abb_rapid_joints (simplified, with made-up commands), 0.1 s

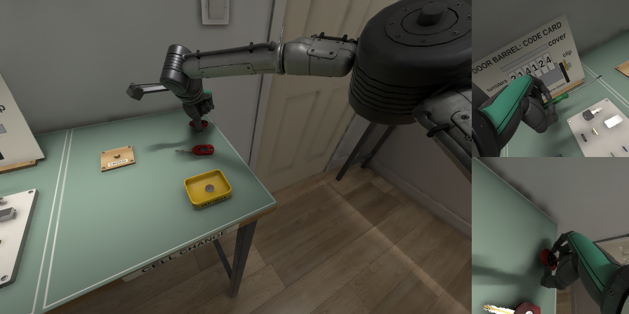R joints 125 10 -118 70 76 -68 65, 688 -49 877, 0 -25 -97, 100 -7 2, 19, tips 17 22 107, 17 70 108, 6 44 65, -10 40 58, -21 41 53. L joints 110 98 -77 106 -84 68 -155, 501 441 970, 4 -29 -96, -98 -17 1, 2, tips 18 -33 107, 19 -57 108, 7 -44 68, -10 -41 61, -20 -38 55. Torso joints 144. Base. Head -14 27. Camera 203 -21 1186, 71 -21 -67, -23 -97 6
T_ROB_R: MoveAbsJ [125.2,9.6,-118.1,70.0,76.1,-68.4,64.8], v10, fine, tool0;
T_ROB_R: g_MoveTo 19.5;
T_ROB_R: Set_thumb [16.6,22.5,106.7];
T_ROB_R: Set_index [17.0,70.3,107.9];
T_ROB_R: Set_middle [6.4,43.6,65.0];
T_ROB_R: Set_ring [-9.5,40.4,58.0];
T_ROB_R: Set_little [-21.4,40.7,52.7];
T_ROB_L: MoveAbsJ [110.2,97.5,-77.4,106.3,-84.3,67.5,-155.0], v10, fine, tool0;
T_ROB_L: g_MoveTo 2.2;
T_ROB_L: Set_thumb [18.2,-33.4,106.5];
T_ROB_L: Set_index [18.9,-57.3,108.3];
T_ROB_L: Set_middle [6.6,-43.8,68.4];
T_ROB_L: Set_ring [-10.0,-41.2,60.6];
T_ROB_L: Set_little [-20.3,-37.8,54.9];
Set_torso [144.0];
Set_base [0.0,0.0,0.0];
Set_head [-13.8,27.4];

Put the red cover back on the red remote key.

T_ROB_R: MoveAbsJ [127.9,14.5,-116.0,83.1,72.0,-73.7,71.5], v600, fine, tool0;
T_ROB_R: g_MoveTo 4.9;
T_ROB_R: Set_thumb [16.6,27.8,105.1];
T_ROB_R: Set_index [17.5,64.7,105.9];
T_ROB_R: Set_middle [6.4,43.6,63.9];
T_ROB_R: Set_ring [-9.5,40.9,56.7];
T_ROB_R: Set_little [-21.2,41.1,52.0];
T_ROB_L: MoveAbsJ [110.4,97.5,-77.1,106.3,-84.3,67.8,-154.8], v20, fine, tool0;
T_ROB_L: g_MoveTo 0.0;
T_ROB_L: Set_thumb [18.8,-42.0,101.7];
T_ROB_L: Set_index [20.3,-48.4,103.1];
T_ROB_L: Set_middle [6.6,-43.7,69.2];
T_ROB_L: Set_ring [-9.6,-41.6,60.6];
T_ROB_L: Set_little [-19.7,-37.7,54.8];
Set_torso [143.0];
Set_base [0.0,0.1,0.0];
